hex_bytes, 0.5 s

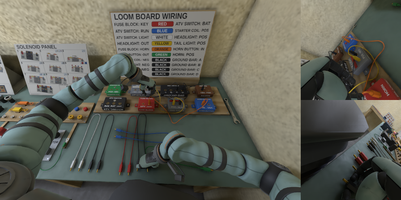R -21 546 123, 0 100 0, -100 0 -5, 11, tips 14 23 91, 14 56 92, 5 37 62. L -16 422 423, -1 99 11, -99 0 -10, 12, tips 13 -22 104, 13 -56 106, 6 -37 62. Base. Head 14 43. Camera 545, -2 74 67, 100 2 0

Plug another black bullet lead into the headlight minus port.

805826820800800800DF98008008008008008008008008008048047FD800800800D86800800800800800800800800800800800800800800
